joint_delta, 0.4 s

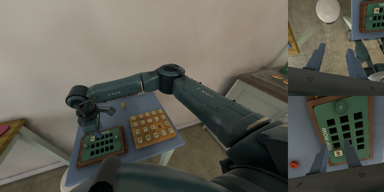R joints 88 -3 -96 85 -91 84 -2, 388 105 87, 0 0 -100, -100 -1 0, 32. L joints 115 76 -86 119 -71 111 -152, 341 335 283, 0 1 -100, -32 -95 -1, 44. Torso joints 382. Base. Camera 110 -24 499, 72 -22 -65, -29 -96 0

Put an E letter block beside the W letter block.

R508683488688488492505500 B500500500
